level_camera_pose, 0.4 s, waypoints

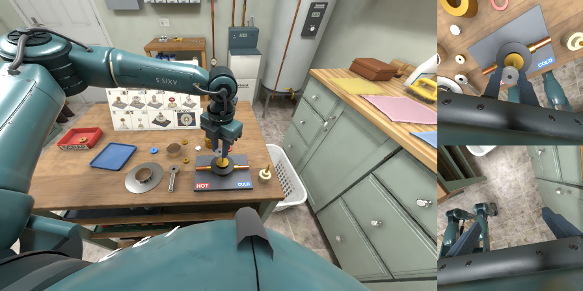R 480 214 123, 0 100 0, 99 0 -17, 110. L 5 345 315, -1 100 -1, 78 0 -63, 28. Base. Head 10 46. Camera 469, 0 72 70, 100 0 0
R620553281500600500599500483110 L501586329499600499578500437028 B500500500 E500500

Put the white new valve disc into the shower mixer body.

L504587328499600499574500433000
